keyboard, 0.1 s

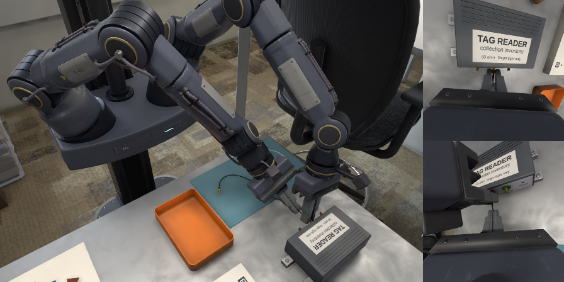R 193 621 453, 61 72 -33, -75 39 -53, 1. L 217 616 423, -10 95 -28, -80 -25 -55, 7. Base. Camera 662, -1 66 75, 100 2 0

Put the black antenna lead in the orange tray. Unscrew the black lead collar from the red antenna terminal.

R> x1 L> d1 f1 w1 k6 j9 x7
